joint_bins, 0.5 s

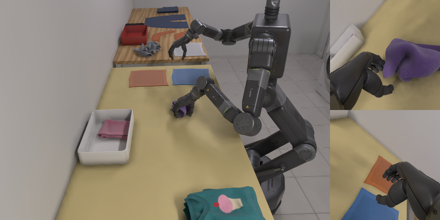R joints 54 39 -47 112 44 -79 33, 512 -135 183, 8 3 -100, 93 36 9, 50, tips 15 14 124, 21 80 125, 4 79 125, -13 80 122, -28 82 109. L joints 0 38 -24 130 7 -84 50, 363 236 18, 0 0 -100, -98 -19 0, 50, tips 15 -14 124, 21 -79 125, 4 -79 126, -13 -80 121, -28 -82 109. Torso joints 303. Base. Camera 32 1433 823, 29 -80 -53, -94 -33 -3

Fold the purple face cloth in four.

128 128 128 128 128 128 128 133 128 128 128 128 128 128 128 128 128 128 128 128 128 128 128 126 128 127 125 126 132 128 133 128 128 128 128 128 128 128 128 128 128 128 128 128 128 128 128 128 128 128
